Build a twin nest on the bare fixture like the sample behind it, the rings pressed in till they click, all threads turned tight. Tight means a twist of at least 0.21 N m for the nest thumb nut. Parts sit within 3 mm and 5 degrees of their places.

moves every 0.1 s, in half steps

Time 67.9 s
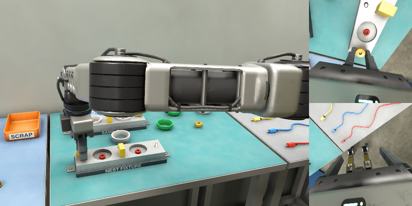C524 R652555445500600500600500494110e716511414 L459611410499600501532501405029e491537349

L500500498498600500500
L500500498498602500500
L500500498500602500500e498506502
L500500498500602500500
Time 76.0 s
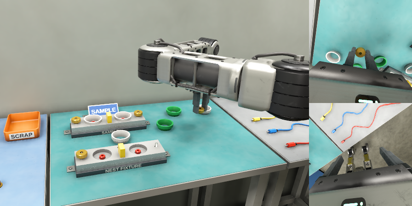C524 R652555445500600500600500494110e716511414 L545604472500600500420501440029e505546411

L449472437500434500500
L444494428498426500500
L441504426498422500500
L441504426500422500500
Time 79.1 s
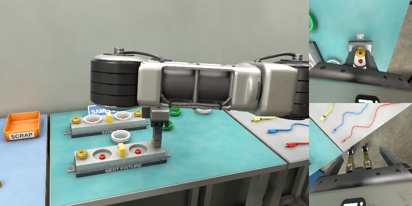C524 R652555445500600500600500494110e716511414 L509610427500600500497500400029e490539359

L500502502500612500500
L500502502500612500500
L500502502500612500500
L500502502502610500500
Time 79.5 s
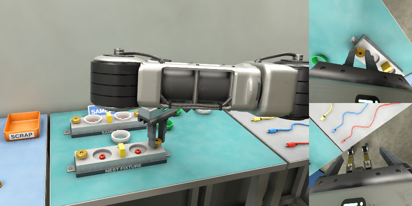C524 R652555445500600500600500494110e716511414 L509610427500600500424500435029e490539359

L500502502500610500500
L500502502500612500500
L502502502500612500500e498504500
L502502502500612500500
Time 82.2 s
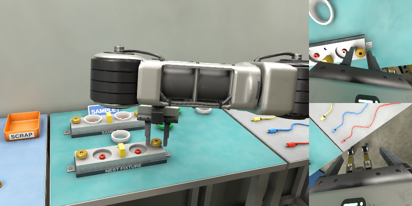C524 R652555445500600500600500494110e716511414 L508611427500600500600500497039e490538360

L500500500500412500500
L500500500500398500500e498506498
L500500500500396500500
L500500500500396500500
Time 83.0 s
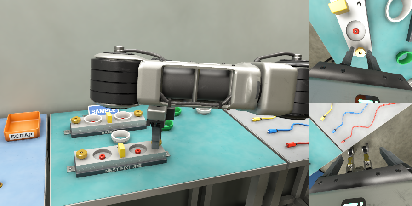C524 R652555445500600500600500494110e716511414 L508611427500600500504500600039e490538360

L500500500500394498500
L500500502500394498500
L500500500500396500500
L502500500500396500500
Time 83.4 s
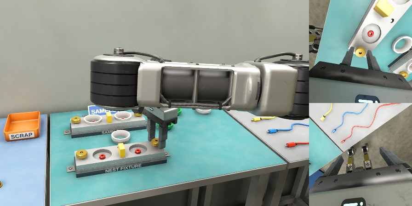C524 R652555445500600500600500494110e716511414 L509611427500600500432500573039e490539360

L500500500500396500500
L500500500500396500500
L500500500500396500500
L500500500500396498500e499506496
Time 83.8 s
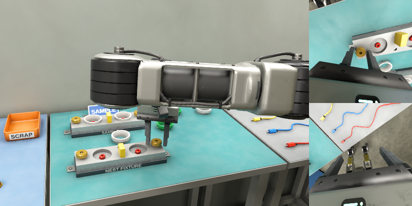C524 R652555445500600500600500494110e716511414 L509611427500600500400500503039e490538360

L500500500500396498500
L500500500500396500500
L500500500498396500500
L500500500500396500500
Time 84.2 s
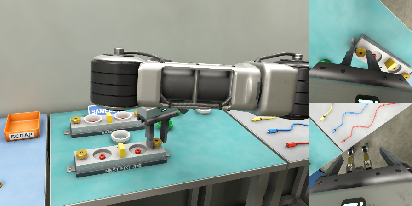C524 R652555445500600500600500494110e716511414 L508611427500600500427500431039e490539359

L500500500500396500500
L500500500500396500500
L500500500500396500500e498506498
L500500500500396500500
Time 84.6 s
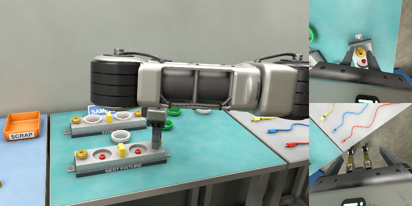C524 R652555445500600500600500494110e716511414 L509611427500600500497500400039e490539359

L500500500500396500500
L500500500500396500500
L500500500500402500500
L500500500500438500500
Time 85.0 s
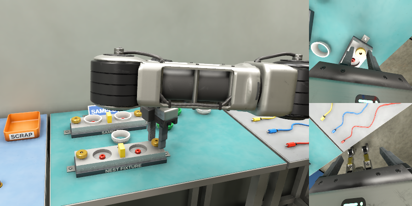C524 R652555445500600500600500494110e716511414 L508611427500600500565500424039e490539360

hold
hold
L500500500500500500478
hold
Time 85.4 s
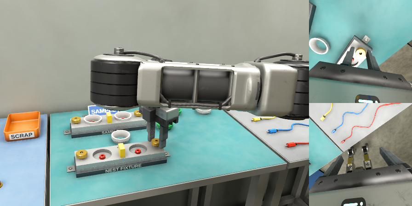C524 R652555445500600500600500494110e716511414 L509611427500600500568500426029e490539360

hold
hold
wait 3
L500500500502546500500
L500500500502592500500e500502498
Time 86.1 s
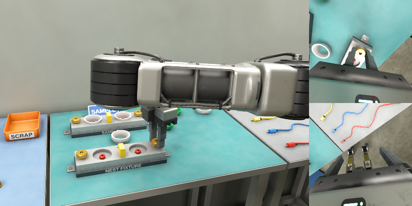C524 R652555445500600500600500494110e716511414 L509611427500600500548500412028e490539359

L500500500500608500500
L500500502500610500500
L500500502500610500500
L500500502502610500500e500502500
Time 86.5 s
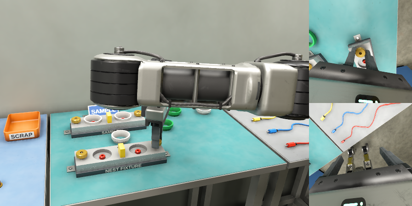C524 R652555445500600500600500494110e716511414 L509611427500600500468500405028e490538360

L500500502500610500500
L500500502500610500500
L500500502502610500500
L500500502500610500500e498506500
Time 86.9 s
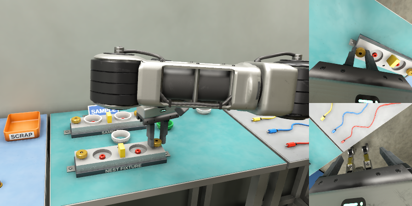C524 R652555445500600500600500494110e716511414 L509611427500600500409500459028e490538359

L500500502500610500500
L500500502500610500500
L500500502500610500500
L502500502500610500500
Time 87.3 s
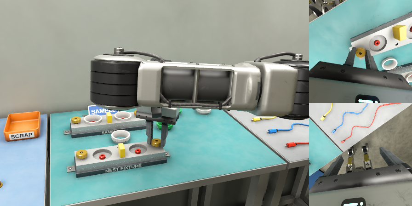C524 R652555445500600500600500494110e716511414 L508611427500600499408500540028e490539360

L502500502500610498500
L502500502500612498500
L502500502500610500500e498506500
L502500502500610500500
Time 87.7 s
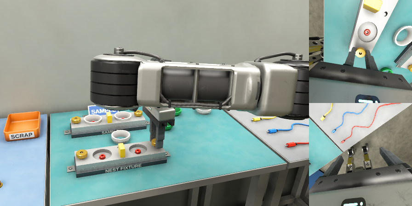C524 R652555445500600500600500494110e716511414 L508611427500600499468500595028e490539360

L502500502500610500500
L502500502500610500500
L502500500500610500500
L502500500500610500500
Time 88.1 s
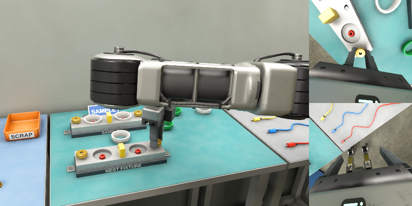C524 R652555445500600500600500494110e716511414 L508611427499600500548501588028e490538360

L502500500500610500500
L502500500500610500500e500506502
L502500500500610500500
L502500500500606500500
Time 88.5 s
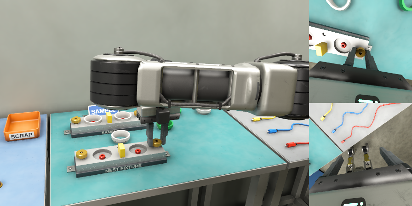C524 R652555445500600500600500494110e716511414 L508611427500600500597500524028e490539360

L500500500500576500500
L500500500500542500511
L500500500500518500500
L500500500500506500500
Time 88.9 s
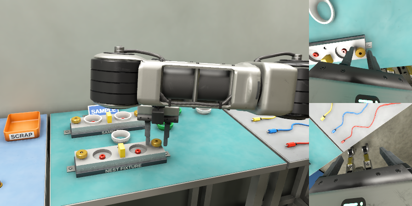C524 R652555445500600500600500494110e716511414 L509611427500600500600500495039e490538360

hold
hold
hold
L500500500500456500500
L500500500500412500500
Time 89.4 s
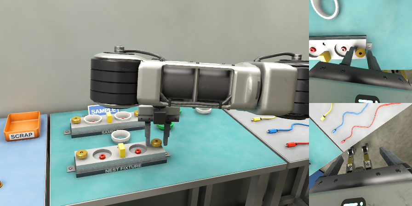C524 R652555445500600500600500494110e716511414 L508611427500600500599500517039e490538360

L500500500500398500500
L500500500500396500500e498506498
L500500500500396500500
L500500500500396500500
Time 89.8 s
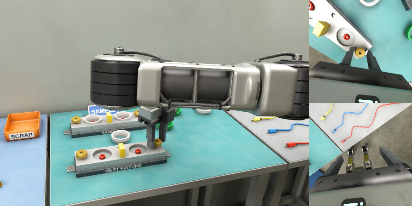C524 R652555445500600500600500494110e716511414 L508611427500600500558500582039e490539360

L500500500500396500500
L500500500500396500500
L500500500500396500500
L500500500500396498500e498508498
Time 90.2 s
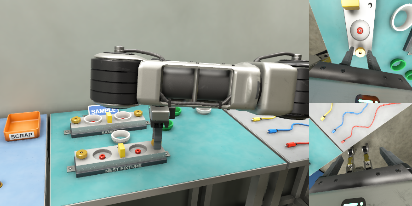C524 R652555445500600500600500494110e716511414 L508611427500600500483500599039e490538360

L500500500500396498500
L500500500500396500500
L500502498498396500500
L500500500500396500500
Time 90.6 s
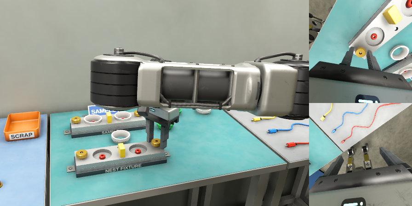C524 R652555445500600500600500494110e716511414 L508611427500600500418501557039e490539360

L500498502500396500500
L500500500500396500500
L500502500500396500500
L500500500500396500500e498506498
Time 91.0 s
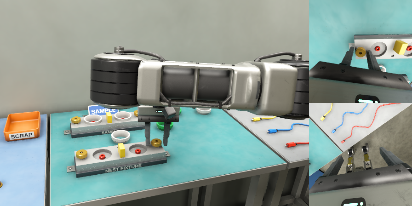C524 R652555445500600500600500494110e716511414 L508611427500600500402500482039e490538360

L500498500500396498500
L500500500500396498500
L500502500500396500500
L500500500500396500500
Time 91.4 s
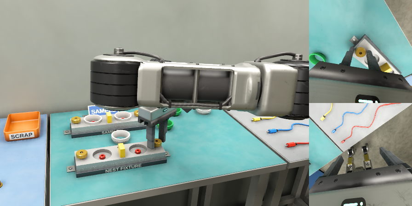C524 R652555445500600500600500494110e716511414 L508611427500600500443500418039e490539359

L500498500500396500500
L500500500500396500500e500504502
L502502500500396500500
L500500500500396500500
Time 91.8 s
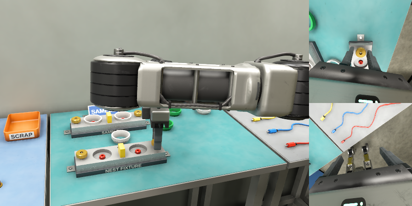C524 R652555445500600500600500494110e716511414 L509611427500600500518500402039e490539359

L500500500500396500500
L500500500500404500500
L500500500500440500500
hold
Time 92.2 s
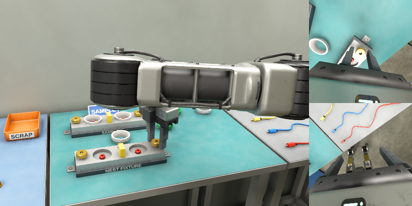C524 R652555445500600500600500494110e716511414 L509611427500600500568500426039e490539360

hold
L500500500500500500478
hold
hold
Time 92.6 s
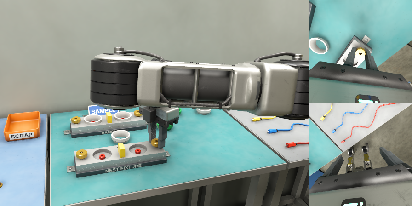C524 R652555445500600500600500494110e716511414 L509611427500600500568500427029e490539360

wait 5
L498500502
hold
hold
L498500502500546500500e498506498
L498500502500592500500
L498500502500610500500
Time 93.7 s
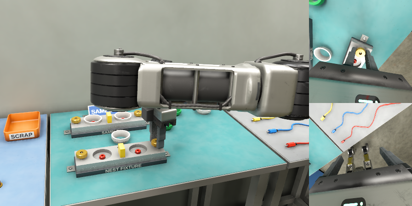C524 R652555445500600500600500494110e716511414 L509611427500600500540500408029e490539360

L498500502500610500500
L498500502500610500500
L497500504500612500500e498504500
L497500504500612500500
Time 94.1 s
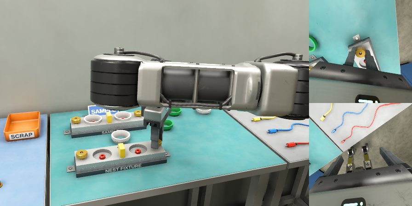C524 R652555445500600500600500494110e716511414 L509611427500600500459500409029e490539359

L497500504500612500500
L497500504502612500500
L497500504502610500500
L497500504502610500500
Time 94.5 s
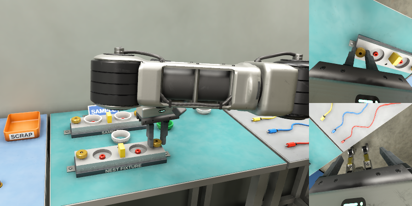C524 R652555445500600500600500494110e716511414 L509611427501600499405500468029e490539360

L499500504502612500500e500504502
L499500504502612500500
L499500504502612500500
L499500504502612500500
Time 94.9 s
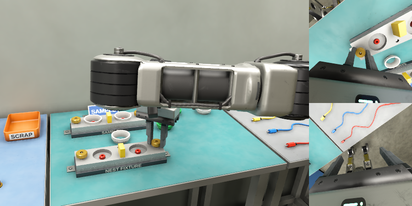C524 R652555445500600500600500494110e716511414 L508611427500600499413500549029e490539360

L499500504500612500500
L499500504500610500500e498504500
L499500504500610500500
L500500502500612498500
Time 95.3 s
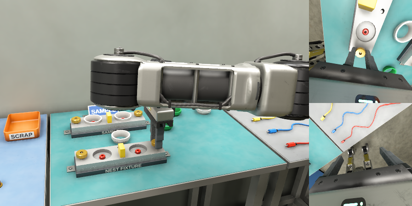C524 R652555445500600500600500494110e716511414 L508611427500600499477501597029e490539360

L500500502500612498500
L500500502500612500500
L500500502500610500500
L500500502500610500500e498506500
